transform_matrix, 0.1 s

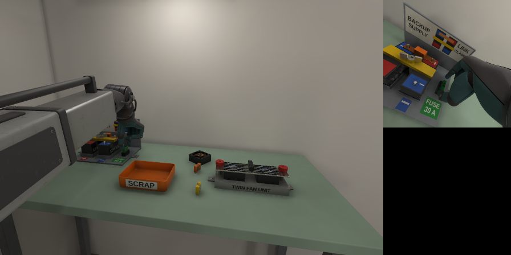R 778 194 887, -3 17 -99, 100 9 -1, 17, tips 16 22 122, 16 72 123, 6 35 85, -9 31 78, -17 32 69. Base. Camera 172 -242 1157, 92 27 -27, 29 -96 2
matrix: -0.090 0.996 -0.027 0.778 0.981 0.093 0.168 0.194 0.170 -0.011 -0.985 0.887; gripper: 0.017; thumb: 0.016 0.022 0.122; index: 0.016 0.072 0.123; middle: 0.006 0.035 0.085; ring: -0.009 0.031 0.078; little: -0.017 0.032 0.069
base: 0.000 0.000 0.000

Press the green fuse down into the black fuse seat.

matrix: -0.108 0.994 -0.014 0.786 0.990 0.109 0.094 0.196 0.095 -0.004 -0.995 0.896; gripper: 0.018; thumb: 0.015 0.021 0.122; index: 0.015 0.073 0.123; middle: 0.006 0.036 0.086; little: -0.017 0.032 0.071
